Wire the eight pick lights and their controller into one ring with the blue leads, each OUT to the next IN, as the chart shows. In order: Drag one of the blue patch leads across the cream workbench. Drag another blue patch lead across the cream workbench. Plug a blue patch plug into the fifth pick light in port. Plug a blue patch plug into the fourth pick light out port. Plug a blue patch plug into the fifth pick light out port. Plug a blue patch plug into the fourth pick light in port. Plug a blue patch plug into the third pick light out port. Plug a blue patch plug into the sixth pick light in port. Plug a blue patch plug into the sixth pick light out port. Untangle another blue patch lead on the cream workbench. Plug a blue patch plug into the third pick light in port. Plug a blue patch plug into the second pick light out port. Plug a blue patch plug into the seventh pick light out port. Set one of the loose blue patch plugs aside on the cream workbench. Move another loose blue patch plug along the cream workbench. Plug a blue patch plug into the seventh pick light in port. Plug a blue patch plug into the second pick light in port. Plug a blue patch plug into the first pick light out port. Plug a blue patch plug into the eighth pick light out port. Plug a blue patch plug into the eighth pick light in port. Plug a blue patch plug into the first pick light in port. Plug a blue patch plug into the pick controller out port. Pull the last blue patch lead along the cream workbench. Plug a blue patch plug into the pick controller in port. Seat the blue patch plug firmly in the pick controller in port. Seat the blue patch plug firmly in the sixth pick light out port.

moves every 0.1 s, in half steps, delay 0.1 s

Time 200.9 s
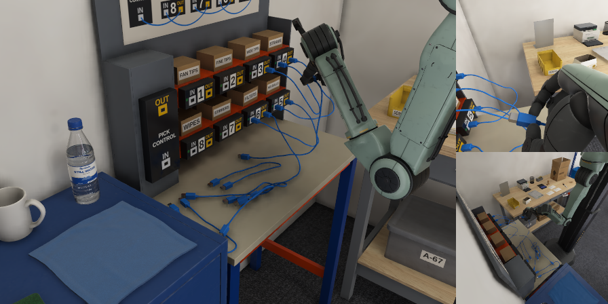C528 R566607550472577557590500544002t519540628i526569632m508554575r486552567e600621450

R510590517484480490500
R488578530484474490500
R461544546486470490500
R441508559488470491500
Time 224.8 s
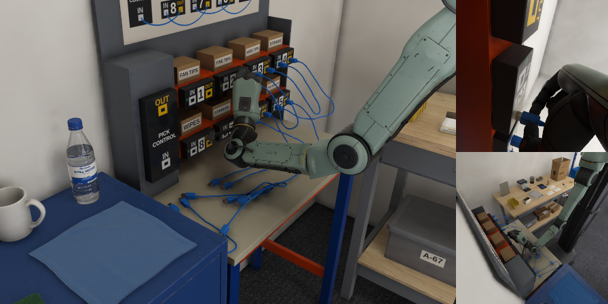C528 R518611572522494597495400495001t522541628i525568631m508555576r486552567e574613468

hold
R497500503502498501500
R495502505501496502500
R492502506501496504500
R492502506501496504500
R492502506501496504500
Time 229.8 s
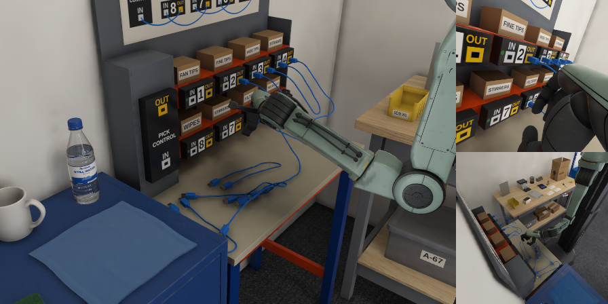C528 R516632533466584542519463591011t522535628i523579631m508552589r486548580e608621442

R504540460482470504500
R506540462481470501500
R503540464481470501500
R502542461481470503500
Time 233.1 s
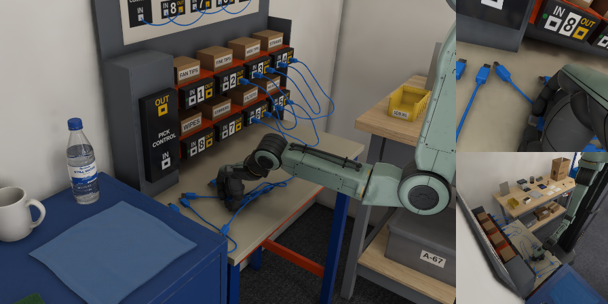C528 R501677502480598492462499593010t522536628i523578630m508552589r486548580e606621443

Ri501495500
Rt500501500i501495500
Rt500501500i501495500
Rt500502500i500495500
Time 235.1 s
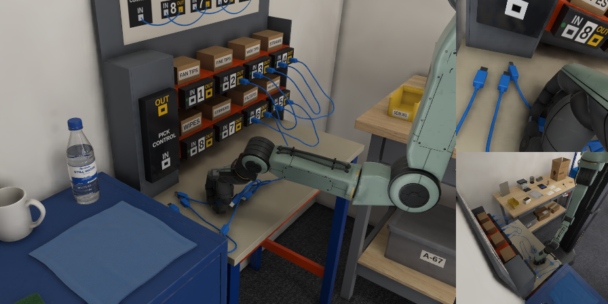C528 R494677497480598492462500593000t522542628i525567630m508553577r486550569e601621445

Rt500497500i499505499m500499508r500499506
Rt500493501i499510500m500499511r500499507
Rt500493501i498511501m500499509r500499507
Rt500493501i498510501m500500506r500499506
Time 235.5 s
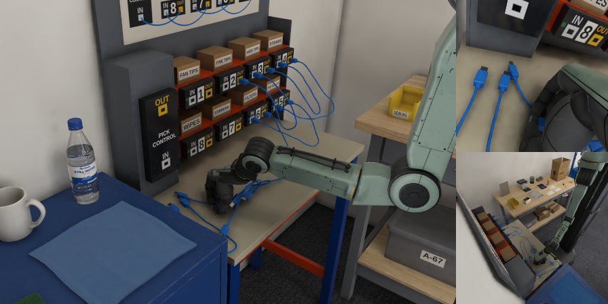C528 R494677497480598492462500592005t522538628i524573629m508552585r486549575e601621445

Rt500495501i499507501
Rt500496501
hold
hold
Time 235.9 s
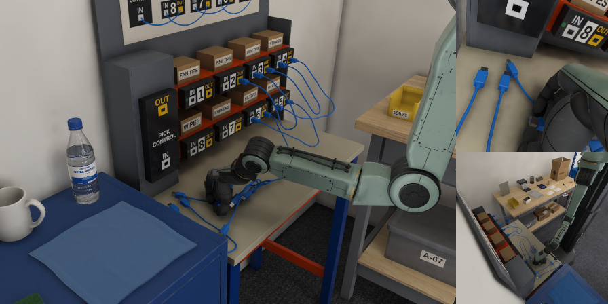C528 R494677497480598492462500592014t522533629i523580630m508552589r486548580e601621445

R500498500t500499501i500501501
R504476499i500500501
R511456497497498503500t500501500i500499501
R525462498493490513500t500502500i500497500
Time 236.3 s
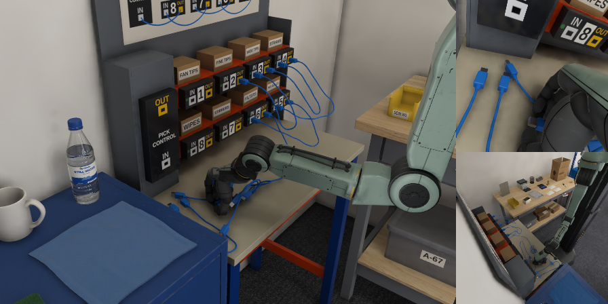C528 R494674496480598492462500592015t522532629i523581631m508552589r486548580e602621445

R541478502488484522500t500502499
R547488504485482527500i500498499
R542492505485484527500
R534494505490488524500
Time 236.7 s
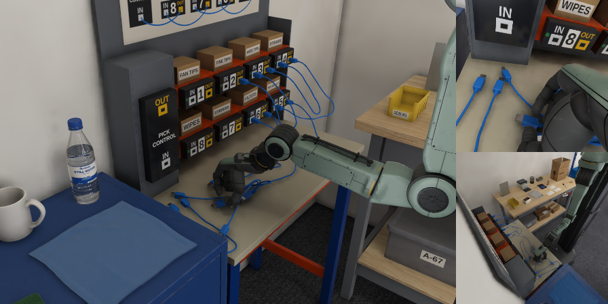C528 R502669496466592480451501587012t522534629i523578631m508552589r486548580e614621438

R524496502492490516500
R514498502496494509500
hold
hold
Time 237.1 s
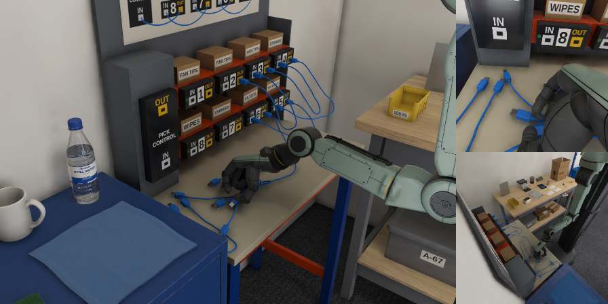C528 R506668496458587473446500584011t522534628i523578630m508552589r486548580e617620434

hold
R480512505500496500500
R464524511500494500500
R462532513500494500500
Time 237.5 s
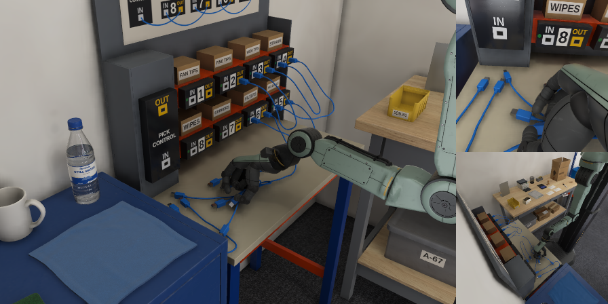C528 R504669497458587472444500583011t522534628i523578630m508552589r486548580e613621437

R466536512500494500500
R481532508
R496526501
R502522499
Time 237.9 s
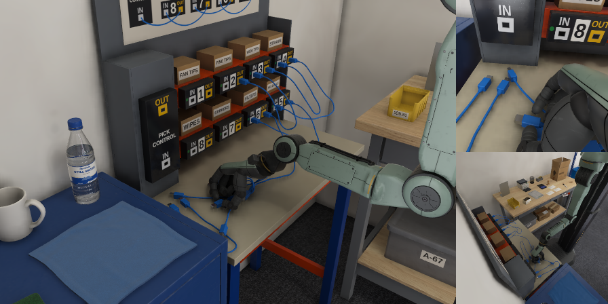C528 R498675499459586471441500581011t524535627i523578630m508552589r486548579e609621441

Rt497500501
Rt496500502
Rt495499502
Rt494499503m499501501
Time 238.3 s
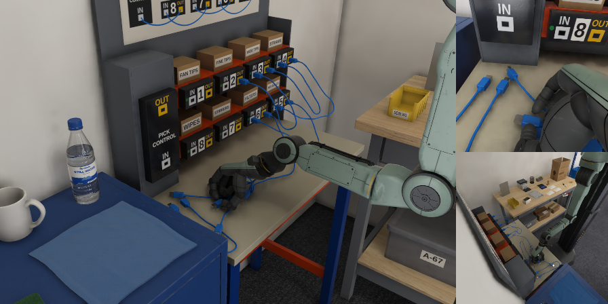C528 R497676499459587471442500581010t525536626i523578630m508552589r487548579e609621441

Rt494498504
Rt493498504r500501501
Rt492498504
Rt492497503
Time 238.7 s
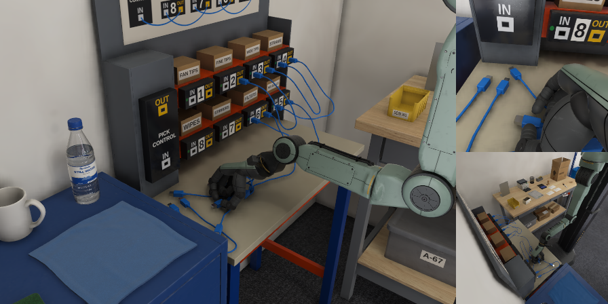C528 R497675499459587471442500581010t525536628i523578630m507553590r487548579e609621441

Rt492497503r500500502
Rt491496503m500499500
hold
Rt491496503m501499500
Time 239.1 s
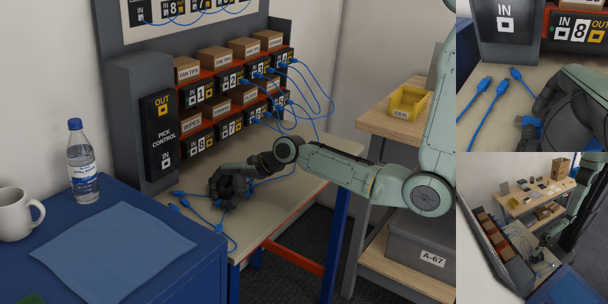C528 R497675499459586471442499581010t524536628i523578630m507553590r487549580e609621441

Rt491496503
Rt491496503
Rt490495503
hold
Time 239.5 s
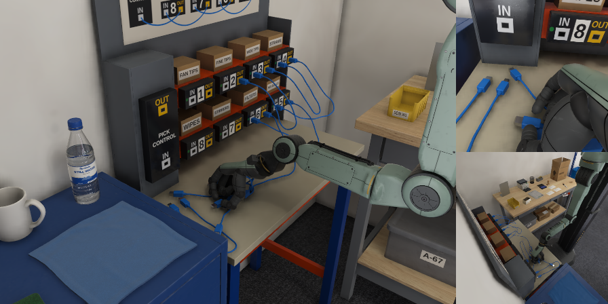C528 R497675499459586471442500581010t523536629i523578630m508552590r487549580e609621441

hold
Rr500499501
hold
hold
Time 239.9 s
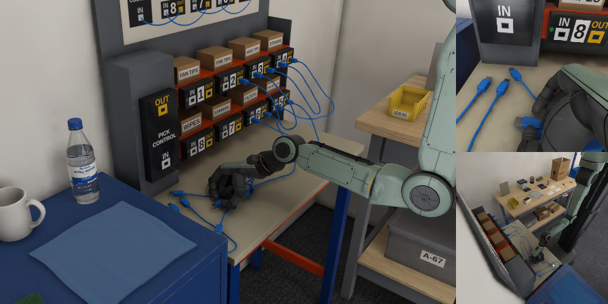C528 R497675500459586471442500581011t523535629i523578630m508552590r487548580e608621441

hold
Rt490495502
Rr500501500
hold
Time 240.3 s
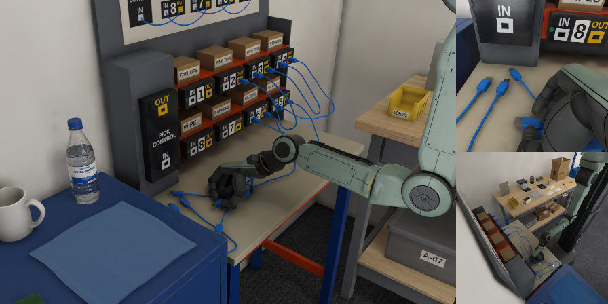C528 R497675500459586471442500581011t522535628i523578630m508552590r487548580e608621441

Rt491496502
Rt491496501r500500501
hold
R505518497500494500500t492497500r500499501
R503512497500486500500
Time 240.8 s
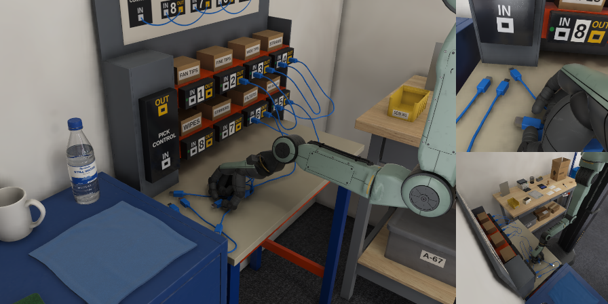C528 R497675499460587471441500580012t521534627i523578630m508552590r487549579e608621442

R501508498498484499500t493498500
R502502501498484499500t494498500
R508500508499486502500t496499499
R517500515499490502500
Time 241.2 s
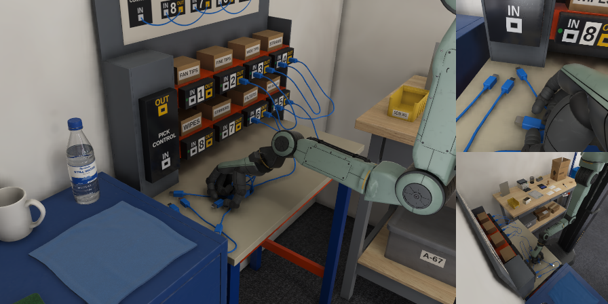C528 R498675500464587466432500573013t517533627i523578630m508552590r487548580e606621443

R522506518t500499500
R521514516
R507518504500498500500t501499501r500501500
R492520490t500498501
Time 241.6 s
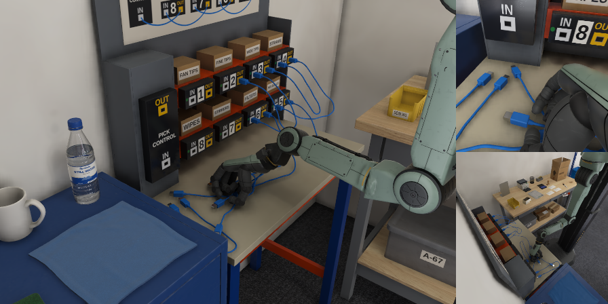C528 R501675503464586465430500572013t520533625i523578630m508552590r487548579e605621444

R482520481500500500500t500498501
R479520476
R486516482t499499501r500500503
Rt499500501
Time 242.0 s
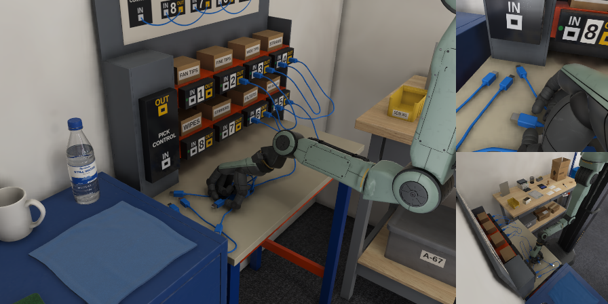C528 R497677500464587465430500572015t522531626i523578630m508552590r487549578e605621444

hold
Rr500499503
Rr500499504
hold
Rt497500500
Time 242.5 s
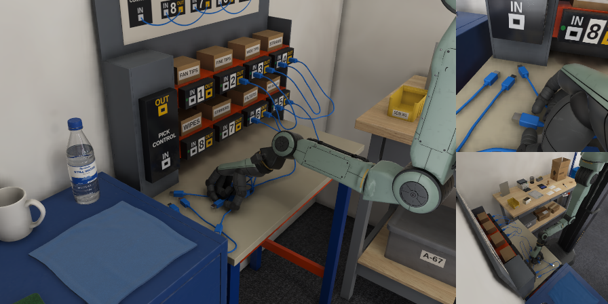C528 R497677500464587465430500571015t523531627i523578630m508552590r487548579e605621444

hold
Rt498497502i500499500r500500502
R496512493t499502502i500495500r500500501
R494512492t500503502i501495500
R495510495i501495500
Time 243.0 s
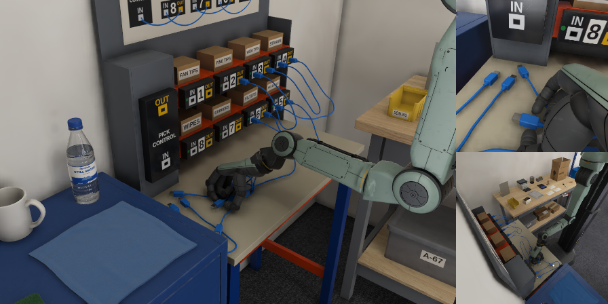C528 R497677500465587465430500571015t523530629i524576631m508552590r487549578e605621444

Rt499505500i501495500
Rt498506499i500495500
Ri500495500
Rt498505499i500495500
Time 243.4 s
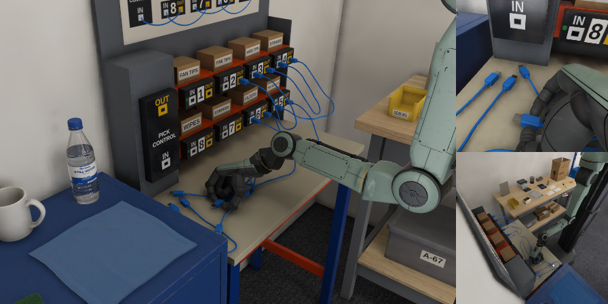C528 R497677500464587465430500571007t524534629i524570631m508552590r487548577e605621444

Rt498505500i501495500
Rt498507497i501494497m500500499r500500501
R499508496t499515493i502487492m500500496r500501498
R501492496500504500500t500522489i504481487r500500497
